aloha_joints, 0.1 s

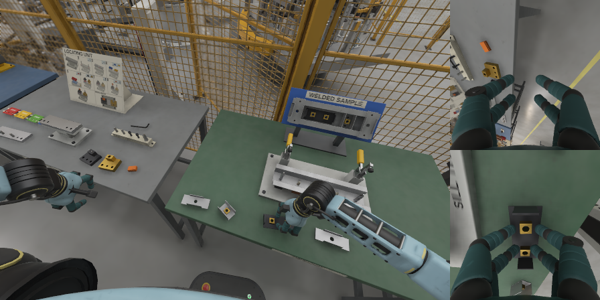R joints 23 48 -56 110 -129 76 49, 363 -166 842, -1 16 -99, -100 -2 1, 28, tips 19 -21 131, 19 23 131, -19 16 130, -19 -17 130. L joints 27 120 -67 133 -128 43 -134, 302 501 990, 27 30 -92, -96 4 -27, 32, tips 19 24 131, 19 -24 131, -19 -24 131, -19 24 131. Torso joints 810. Base. Camera 128 13 1505, 62 10 -77, 15 -99 0
[0.470, 2.090, -1.171, 2.328, -2.231, 0.747, -2.336, 0.29, 0.019, 0.024, 0.131, 0.019, -0.024, 0.131, -0.019, -0.024, 0.131, -0.019, 0.024, 0.131, 0.395, 0.837, -0.983, 1.913, -2.246, 1.321, 0.857, 0.25, 0.019, -0.021, 0.131, 0.019, 0.023, 0.131, -0.019, 0.016, 0.130, -0.019, -0.017, 0.130, 0.810, 0.000, 0.000, 0.000]

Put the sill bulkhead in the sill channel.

[0.470, 2.090, -1.171, 2.328, -2.231, 0.747, -2.336, 0.29, 0.019, 0.024, 0.131, 0.019, -0.024, 0.131, -0.019, -0.023, 0.131, -0.019, 0.024, 0.130, 0.395, 0.836, -0.983, 1.913, -2.246, 1.321, 0.857, 0.48, 0.019, -0.035, 0.131, 0.019, 0.035, 0.131, -0.019, 0.033, 0.131, -0.019, -0.034, 0.132, 0.810, 0.000, 0.000, 0.001]
